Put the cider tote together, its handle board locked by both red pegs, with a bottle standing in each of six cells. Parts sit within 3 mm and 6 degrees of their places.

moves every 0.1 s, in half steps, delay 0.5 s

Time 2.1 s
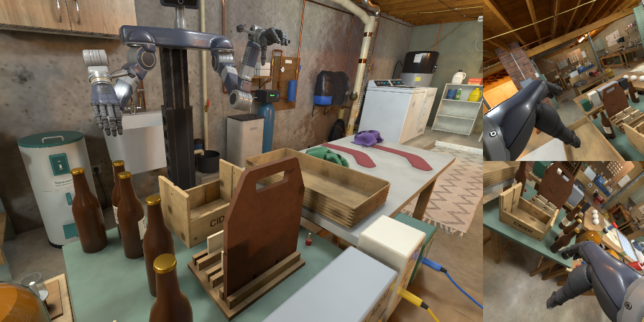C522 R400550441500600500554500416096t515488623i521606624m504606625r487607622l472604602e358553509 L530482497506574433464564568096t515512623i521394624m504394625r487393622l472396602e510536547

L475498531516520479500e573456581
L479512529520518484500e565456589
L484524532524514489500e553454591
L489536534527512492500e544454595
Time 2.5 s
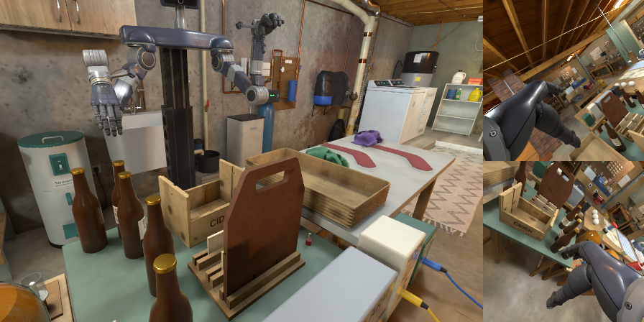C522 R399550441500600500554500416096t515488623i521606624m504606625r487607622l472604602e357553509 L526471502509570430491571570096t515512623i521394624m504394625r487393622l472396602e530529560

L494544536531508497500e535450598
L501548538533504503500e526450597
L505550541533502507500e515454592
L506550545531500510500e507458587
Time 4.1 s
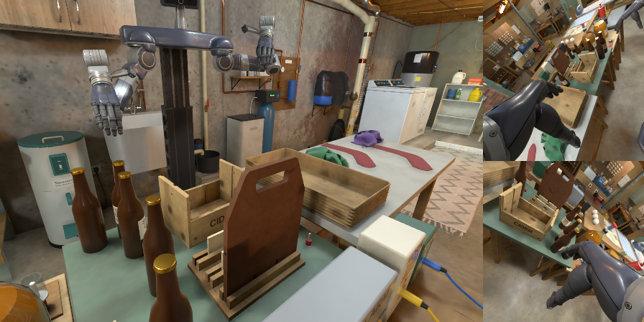C522 R400550441500600500554500416096t515488623i521606624m504606625r487607622l472604602e358553509 L523501536489599494501506600096t515512623i521394624m504394625r487393622l472396602e546493630

L498500501500500500500
hold
L499500503
hold
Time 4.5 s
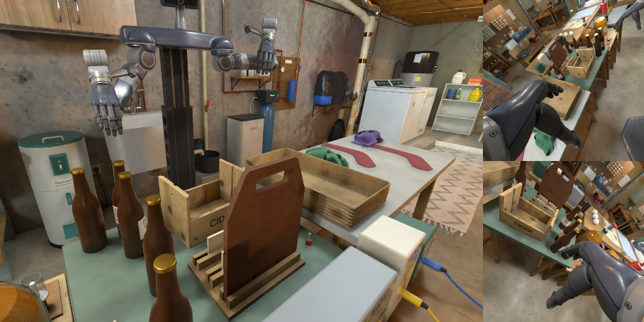C522 R400550442500600500554500416096t515488623i521606624m504606625r487607622l472604602e358553509 L524503540483599499496500600096t515512623i521394624m504394625r487393622l472396602e544490634

Le507518489
Le513530478
L498498501e513536472
R501478502 L498476501
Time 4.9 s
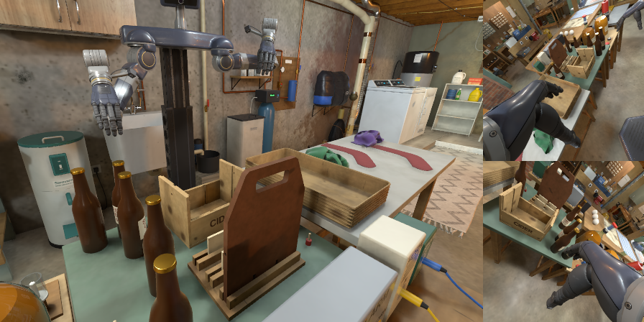C522 R400550441500600500554500416096t515488623i521606624m504606625r487607622l472604602e358553509 L524504540483598499496500600096t515512623i521394624m504394625r487393622l472396602e544490634

R499450503 L499450503
R499428503 L499428503
R498414501e475442439 L497416503
R498422501e466436449 L496424501
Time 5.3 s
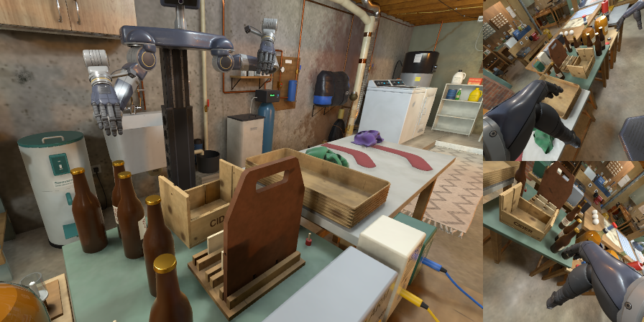C522 R400550442500600500554500416096t515488623i521606624m504606625r487607622l472604602e358553509 L523503540483598499496500600096t515512623i521394624m504394625r487393622l472396602e545496630

R499442503e466444466 L498442501
R499466503e479466484 L499466503
Re492486495
L499498503
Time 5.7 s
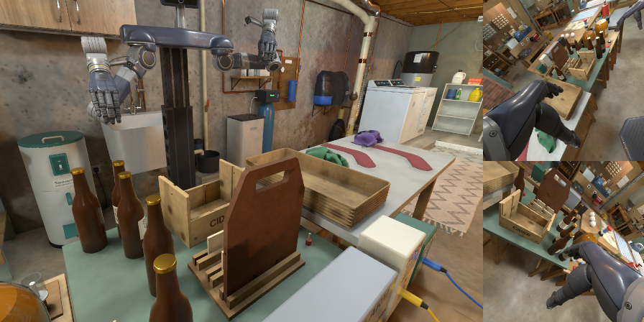C522 R400535441500600500554500416096t515488623i521606624m504606625r487607622l472604602e354544499 L524489540483599499495500600096t515512623i521394624m504394625r487393622l472396602e547487626

L499500503
hold
hold
hold
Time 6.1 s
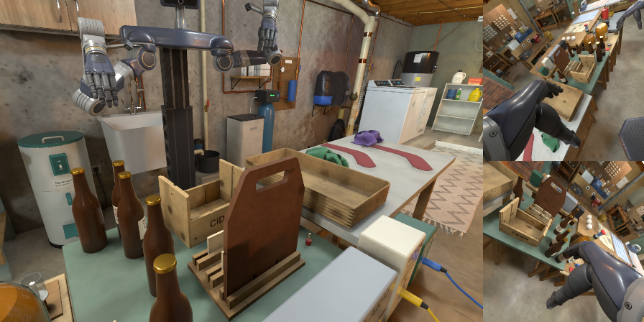C522 R400527441500600500554500416096t515488623i521606624m504606625r487607622l472604602e349535495 L523481540483599499495500600096t515512623i521394624m504394625r487393622l472396602e547481624

R497498503 L498500505
hold
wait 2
R499502503 L499502503
R499512503e502514499 L499512503e499510503
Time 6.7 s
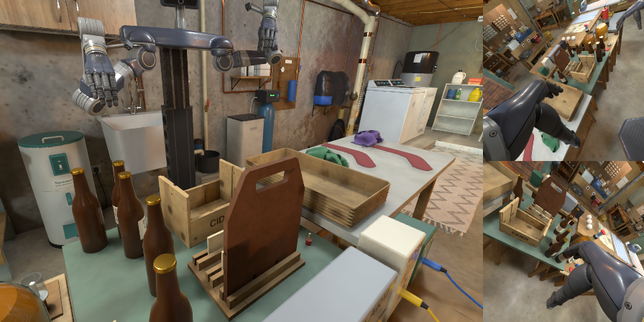C522 R399527441500600500554500416096t515488623i521606624m504606625r487607622l472604602e349536495 L523481540483598499496500600096t515512623i521394624m504394625r487393622l472396602e547481624

R499528503e502530499 L499528503e498526501
R499542503e501542502 L499542503e500540500
R501550502e502548506 L500550500e502548499
R501544502e501544502 L501544502e502544499
R499540503e500540500 L499540503e499540498
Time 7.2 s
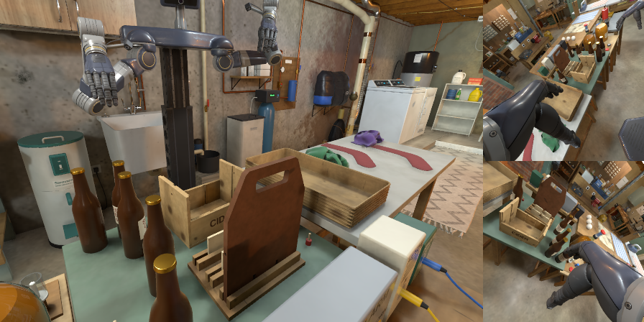C522 R399528442500600500554500416096t515488623i521606624m504606625r487607622l472604602e349537495 L523482540483598499496500600096t515512623i521394624m504394625r487393622l472396602e547482624

R499538503e499540498 L497538503e499538498
R498536501e501540497 L497536503e501538497
R498528501e500532494 L499528503e500532496
R499514503e499518492 L499514503e500518496
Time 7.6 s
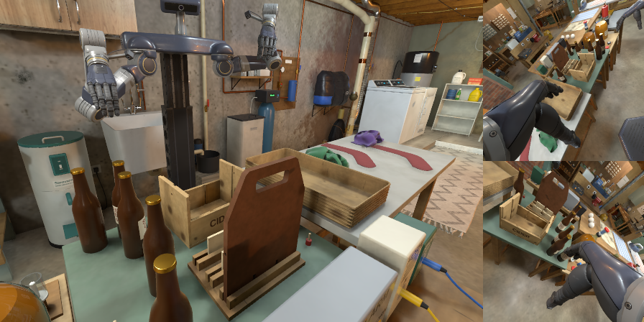C522 R399538442500600501554500416096t515488623i521606624m504606625r487607622l472604602e349547496 L523491540483598499495500600096t515512623i521394624m504394625r487393622l472396602e547492624

Le499504498
hold
hold
hold
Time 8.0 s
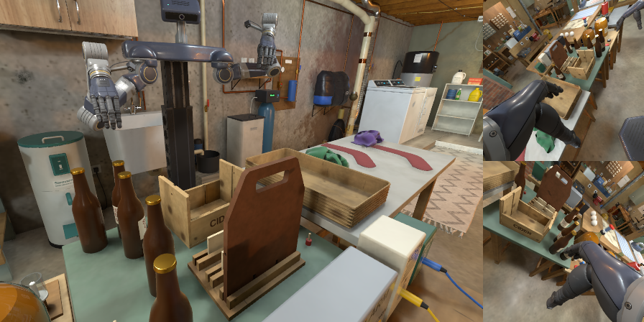C522 R399546442500600500554500416096t515488623i521606624m504606625r487607622l472604602e349555496 L523500540483598499495500600096t515512623i521394624m504394625r487393622l472396602e547500624

hold
Le510520481
Le519538459
Le520544445
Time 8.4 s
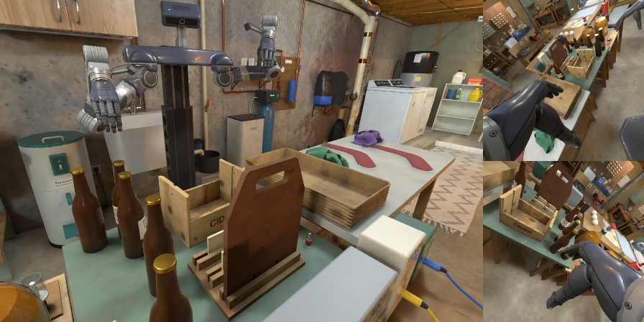C522 R399547442500600500554500416096t515488623i521606624m504606625r487607622l472604602e349556495 L523501540483598499496500600096t515512623i521394624m504394625r487393622l472396602e547501624

Le516542447
Le509526462
hold
hold
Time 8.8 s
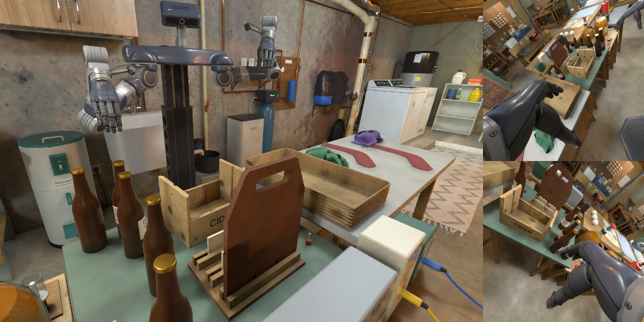C522 R399547442500600500554500416096t515488623i521606624m504606625r487607622l472604602e349556495 L523501540483598499496500600096t515512623i521394624m504394625r487393622l472396602e548505620

L499500503
hold
hold
B503499500
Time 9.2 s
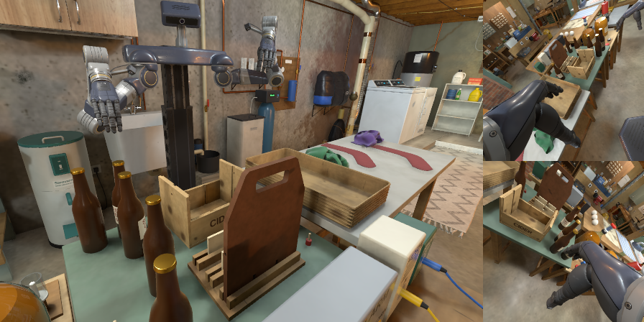C522 R399547442500600500554500416096t515488623i521606624m504606625r487607622l472604602e349556495 L523501540483598499495500600096t515512623i521394624m504394625r487393622l472396602e551510612

B511496500
B520493500
B529491500
B537488500
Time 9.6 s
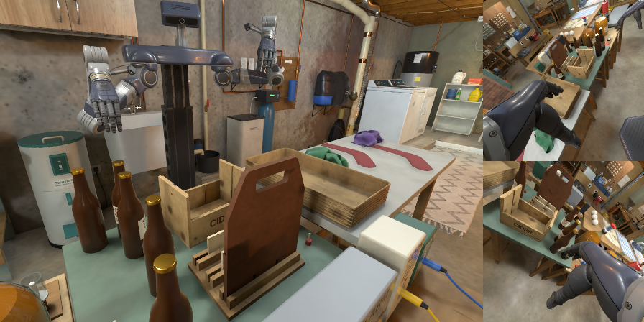C522 R399547442500600500554500416096t515488623i521606624m504606625r487607622l472604602e349556495 L523501540483598499495500600096t515512623i521394624m504394625r487393622l472396602e551510612

B543485500
B548484500
B552483500
B555482500
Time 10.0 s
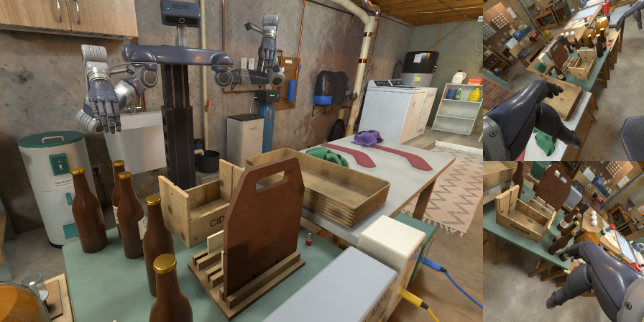C522 R401547434500600500554500416096t515488623i521606624m504606625r487607622l472604602e351556487 L525501533483599499495500600096t515512623i521394624m504394625r487393622l472396602e553510604

B556481500
B555482500
B553482500
B550483500
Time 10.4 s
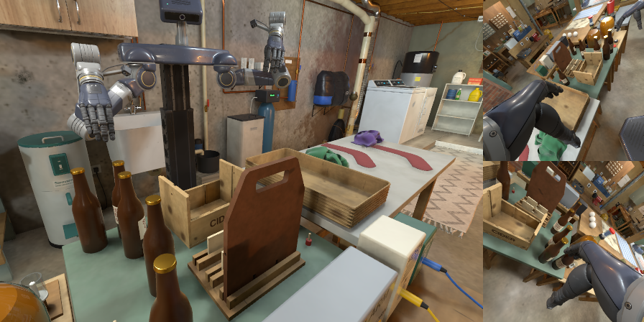C522 R407547412500600500554500416096t515488623i521606624m504606625r487607622l472604602e357556466 L531501511483598499496500600096t515512623i521394624m504394625r487393622l472396602e558510583

B545485500
B539488499
B532490499
B524492500
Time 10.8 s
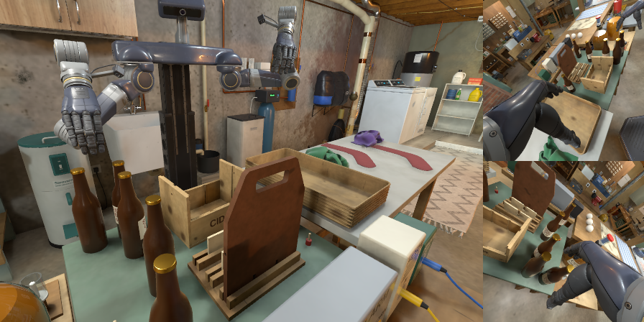C522 R413547387500600501554500416096t515488623i521606624m504606625r487607622l472604602e363556441 L537501485483598499496500600096t515512623i521394624m504394625r487393622l472396602e564510558

B515495501
hold
hold
hold
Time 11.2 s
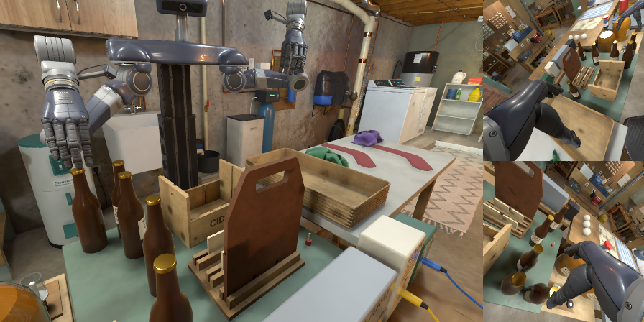C522 R417547369500600501553501415096t515488623i521606624m504606625r487607622l472604602e367556423 L541501467483599500496500600096t515512623i521394624m504394625r487393622l472396602e569510540

hold
hold
hold
hold
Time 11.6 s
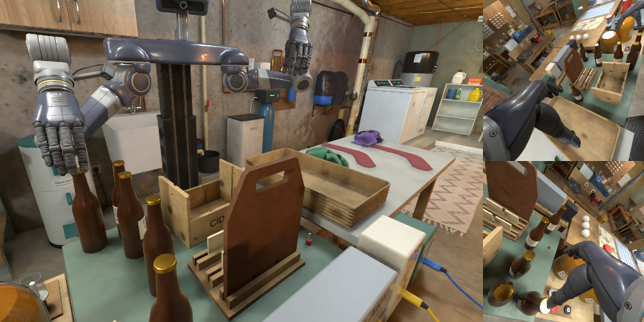C522 R418547365500600501554500416096t515488623i521606624m504606625r487607622l472604602e368556419 L542501464483599499496500600096t515512623i521394624m504394625r487393622l472396602e570510536

hold
hold
hold
Li501500500r500507501l500501500
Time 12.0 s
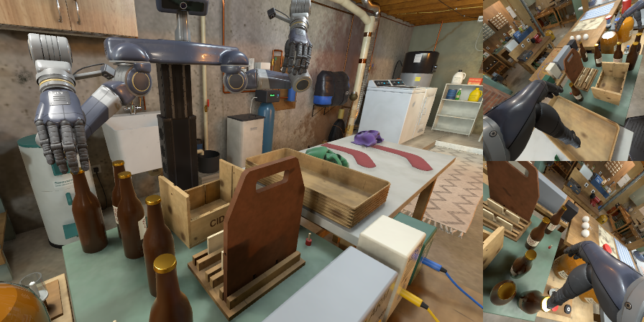C522 R419547365500600501554501416096t515488623i521606624m504606625r487607622l472604602e368556419 L543501463483598499496500600096t515512623i521394624m504394625r487393622l472396602e570510536

R500500500 L500500500i502500500m501500500r500533498l502518507
Lm502500500r502562474l505549500
Li502500500r502556453l507563475
Lr503533451l505546453
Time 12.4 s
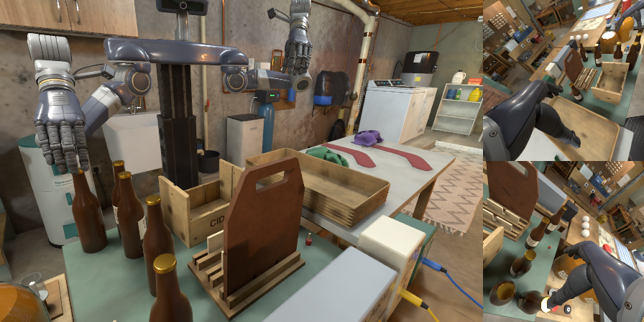C522 R418547365500600500554500416096t515488623i521606624m504606625r487607622l472604602e368556419 L542501464483599499496500600096t515512623i521394624m504394625r487393622l472396602e570510536

Lr502508471l503518460
Ll500501479
Ll501500496
L493506492500498500500t500493501i500510501m500508500r500499496l501499496e500496504
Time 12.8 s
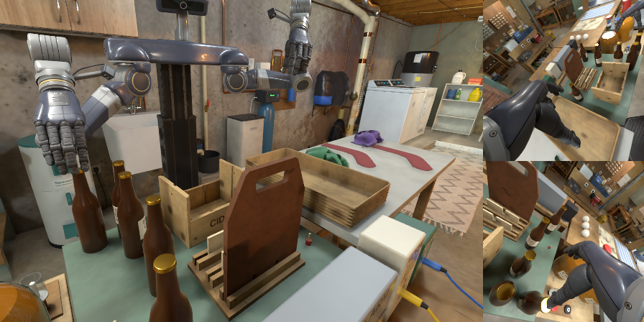C522 R419547365500600500554500416096t515488623i521606624m504606625r487607622l472604602e368556419 L543501463483598499496500600096t515512623i523394624m506394625r488453599l476444603e570510536

L484522474499494498500t500488501i500515501m500512500e497486510
L475540456501490497500t500488501i500514500m500512500l500499498e500490500
L467554440501488497500t500487500i500511500m500512500e504496475
L461560429500486496500t500487500i500512500m500512500e505496456
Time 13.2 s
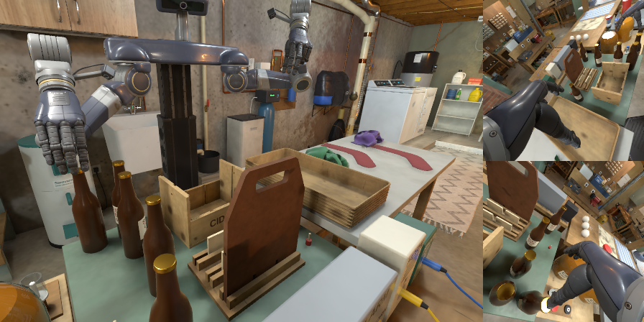C522 R419547365500600500554500416096t515488623i521606624m504606625r487607622l472604602e368556419 L543501464483599499496500600096t515512623i524395624m506394625r490461570l478462562e570510536

L460562427500486496500t500487500i500513500m500512500e504496449
L460562427500486496500t500487500i500512500m500512500e503502435
L460562427500486496500t500489500i500512500m500512500e502508426
L460564427499484496500t500490500i500511500m500512500e496500427
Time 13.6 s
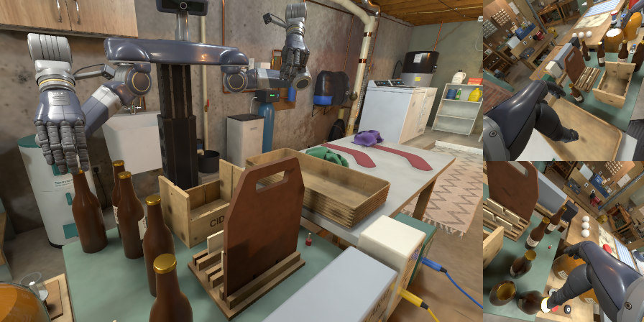C522 R419547365500600500554500416096t515488623i521606624m504606625r487607622l472604602e368556419 L538509454484599499489499599075t515499624i524411625m506407625r490460567l479461560e570508535

L461564429500484496500t500491500i500505500m500511500
L461562429500486496500t500492500i500504500m500505500
L462562427500486496500t500497500m500504500
L462562427499484496500t500501500i500501500m500501500
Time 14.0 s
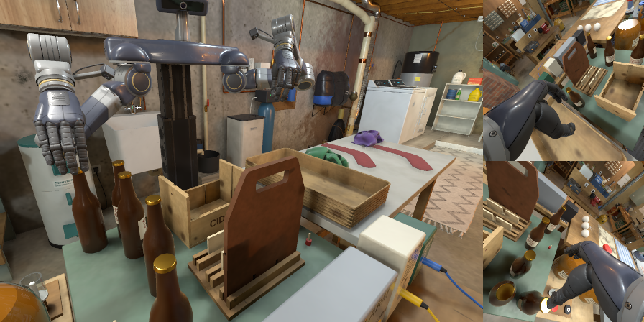C522 R419547365500600500554500416096t515488623i521606624m504606625r487607622l472604602e368556419 L529523437487599499479498598044t515483624i524426625m506423625r490460567l479461560e571508521

L462562427499484496500t500496499i500503499m500504499r500500499l500500499
L463562429500484496500t500498500i500500499m501501500l501500500e464510415
L463562429500484496500t500496499i500502499m500502499l500500499e459508419
L463562429500486496500t500500501i500499500m500499500l500500501e453516421
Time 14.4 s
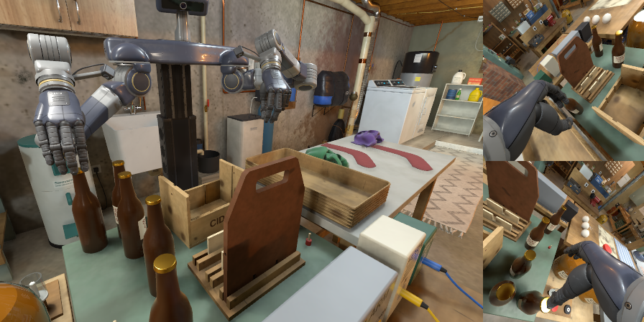C522 R419547365500600500554500416096t515488623i521606624m504606625r487607622l472604602e368556419 L521537421491600499468498595026t515474624i524433626m506432625r490460567l479461560e568508504

L460564427500486496500t500501500i500499501e448524423
L462564427500484496500e440524424
L463564429500484496500e433528431
L463562429500484496500e426526434
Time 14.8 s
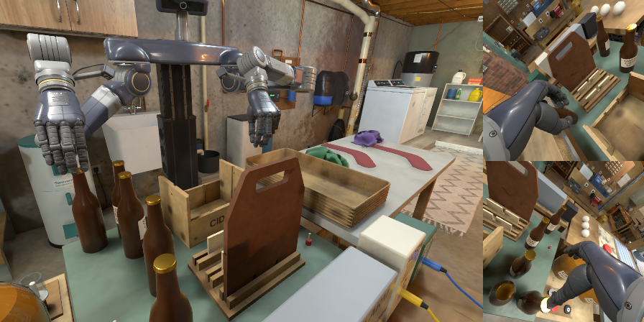C522 R418547365500600500554500416096t515488623i521606624m504606625r487607622l472604602e368556419 L513551405494600499457498590022t515472624i524435624m506435625r490460566l479461559e560510485

R501498504 L463562429500484496500
L466566434499486498500
L472572442499488498500
L481572460499490498500
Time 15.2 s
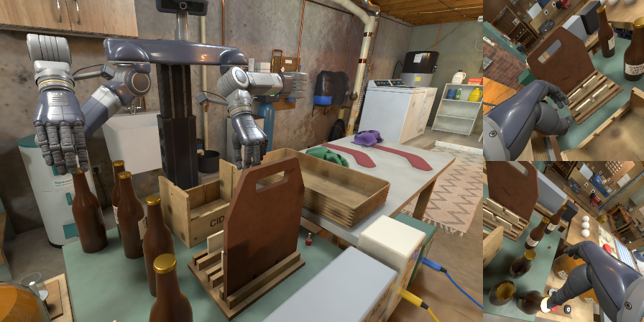C522 R418547365500600500554500416096t515488623i521606624m504606625r487607622l472604602e368556419 L503567386497600500446499584024t515473624i524434625m506434625r490460566l479461560e547515469

L491562482e461528487
L499544496
L501520504
L501504504
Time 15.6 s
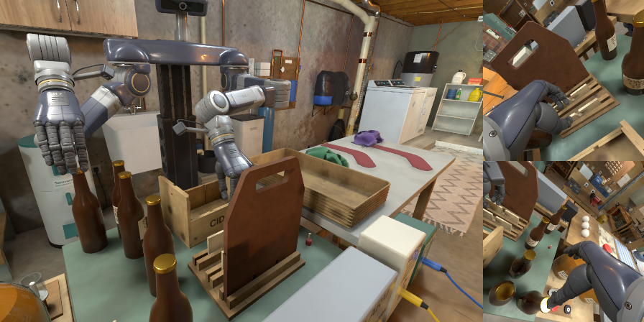C522 R418547365500600500554500416096t515488623i521606624m504606625r487607622l472604602e368556419 L497581373499600501439499579024t515473624i524434625m506434625r490460566l479461560e529522457

hold
hold
hold
hold
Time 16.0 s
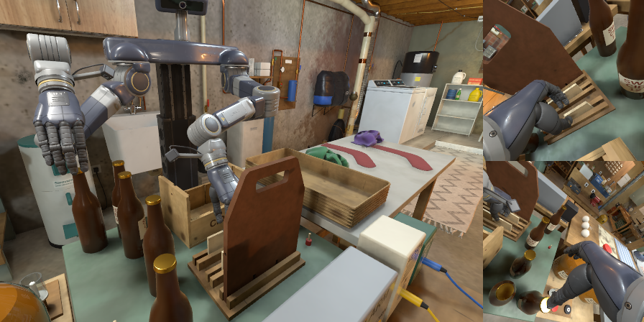C522 R419547365500600500554500416096t515488623i521606624m504606625r487607622l472604602e368556419 L495591370499600500437499578024t515473624i524434625m506434625r490460566l479461560e524527455

hold
hold
L501498504
L501496504
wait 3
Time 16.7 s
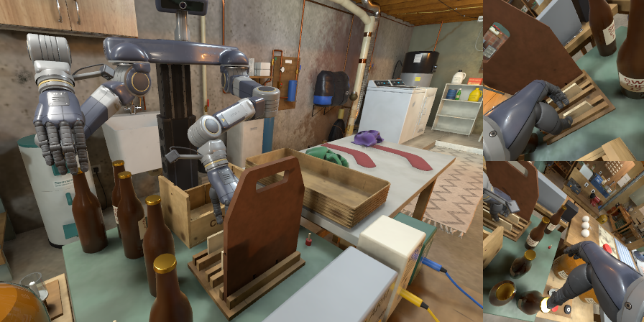C522 R418547365500600500554500416096t515488623i521606624m504606625r487607622l472604602e368556419 L495591370499600500437500578024t515473624i524434625m506434625r490460566l479461560e524527455

L503516503t500496500i500505500m500504500
L503532503
L503536503501500497500t500496500i500506500m500504500
L503528501t500496500i500506500m500504500
L501516502500500500500i500506500m500504500
Lt500497500i500506499m500504500
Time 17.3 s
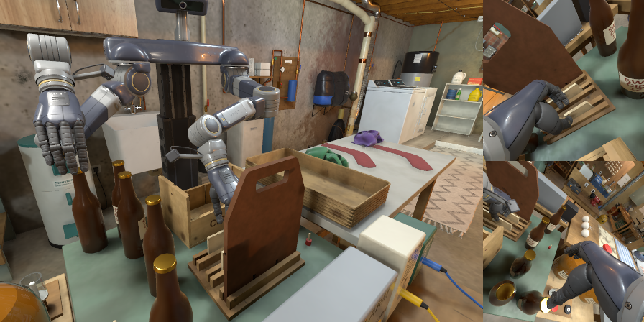C522 R418547365500600500554500416096t515488623i521606624m504606625r487607622l472604602e368556419 L496592370499600500437500578023t515473624i524435626m506434625r490460566l479461560e524527456

L501498504t500496500i500506499m500504500
Li500505500m500504500
Lt500496500i500504500m500504500
Lt500501500i499499500m500504500
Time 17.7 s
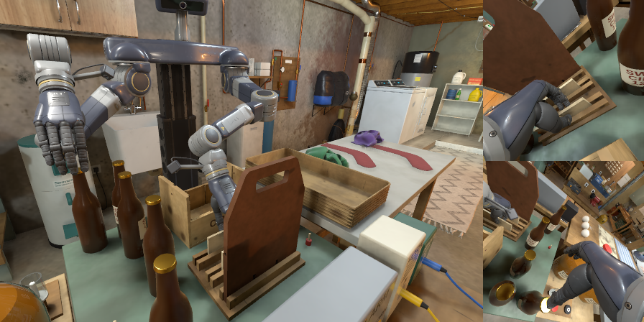C522 R418547365500600500554500416096t515488623i521606624m504606625r487607622l472604602e368556419 L496598370501600501437500578013t515468624i524441626m506439625r490460566l479461560e522531456

Lm500504500
Lt500495499i499504499m500501500l500500499
Lt501487496i499508498m500502498r500500498l500500498
Lt502481494i498510497m500505497r500500497l501500497
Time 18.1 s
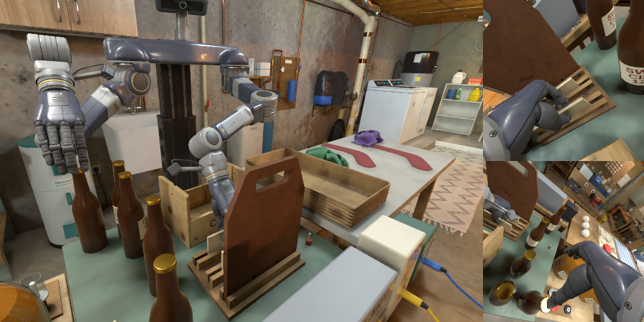C522 R418547365500600500554500416096t515488623i521606624m504606625r487607622l472604602e368556419 L496598370500600501437500578005t515465624i524446626m506444625r490460566l479461560e523531456

Li497510496m500506496
Lt501483494m499507496r500500497l501499497
Li497511496r500500497
Ll500500498
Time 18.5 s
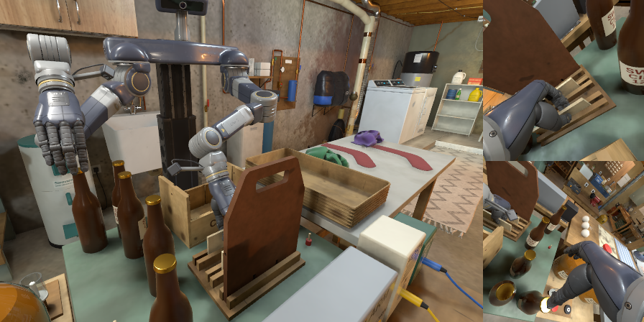C522 R418547365500600500554500416096t515488623i521606624m504606625r487607622l472604602e368556419 L496598370500600501437500578003t515465625i524447626m506447625r490460566l479461560e523531456

Lt502483494r500500497l500500498
L501494504
L501470504m500506497r500499497l500499498
L501442504500502500500e512468498
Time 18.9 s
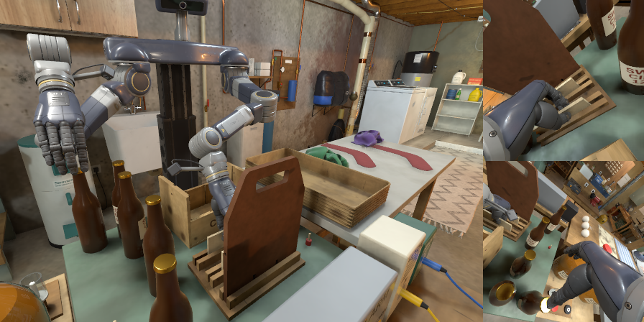C522 R418547365500600500554500416096t515488623i521606624m504606625r487607622l472604602e368556419 L496598370500600501437500578001t515463624i523448626m506447624r490460562l479460556e523531456

L506430515500510500500l500499498e533462507
L512432527500520500500r499499498e552466519
L520446537499530498500
L522462543499536498500
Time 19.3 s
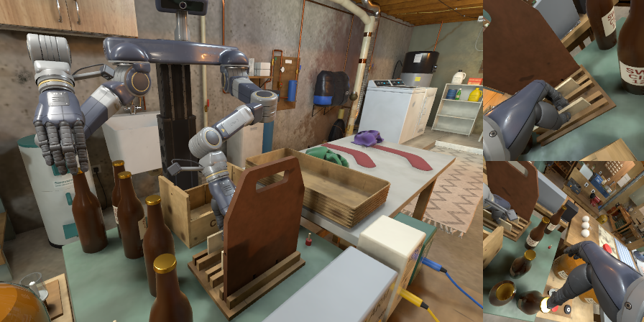C522 R418547365500600500554500416096t515488623i521606624m504606625r487607622l472604602e368556419 L496597370500600501437499578001t515463624i523448626m505447624r491460559l479460554e523530456

L521468544500536500500r500498499l500499499
L515470541500536500500
L504474539499536498500e543486535
L491478538499538498500e535486532
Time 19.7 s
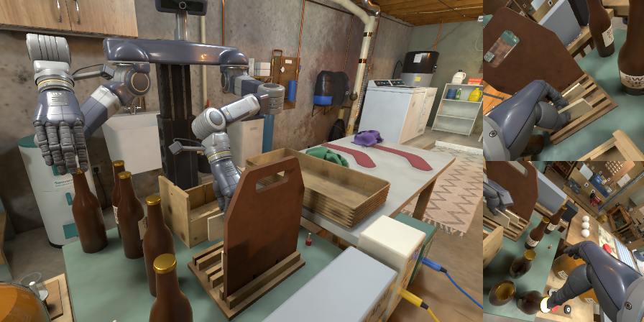C522 R418547365500600500554500416096t515488623i521606624m504606625r487607622l472604602e368556419 L498583374501600500446500584001t515463624i523448626m506447625r490459557l478459552e534522460

L477484536502538499500
L470488533502536499500
L463490531500536500500
L461492532500536500500
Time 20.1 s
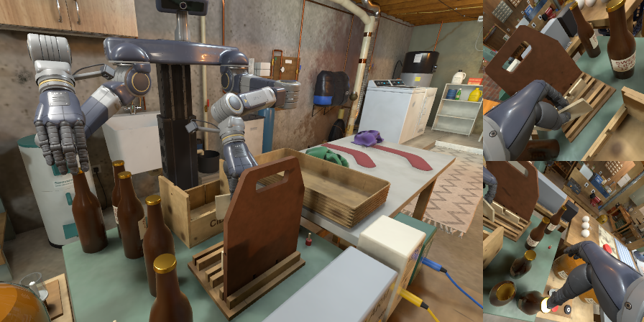C522 R419547365500600500554500416096t515488623i521606624m504606625r487607622l472604602e368556419 L502576383502600499471501596001t515463624i523448626m506447625r490457556l478458551e547520469

L458494531499536498500e507494506
L458492531499536498500
L458492531500536500500
L458492531500538500500
